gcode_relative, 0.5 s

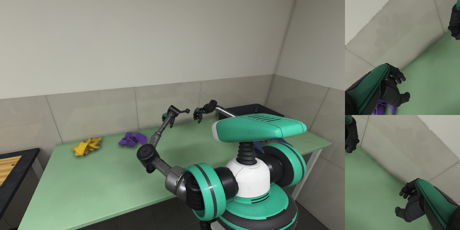R 700 -118 176, 17 1 -99, 98 6 17, 32, tips 15 23 124, 21 71 125, 4 71 125, -13 71 122, -28 72 109. L 705 106 179, 17 -1 -98, -98 8 -17, 33, tips 15 -23 124, 21 -71 126, 4 -71 125, -13 -71 121, -27 -73 109. Base. Camera -266 459 774, 84 -32 -45, -35 -94 1

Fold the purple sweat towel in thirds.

M100 (base) 0.7 136.5 0.0
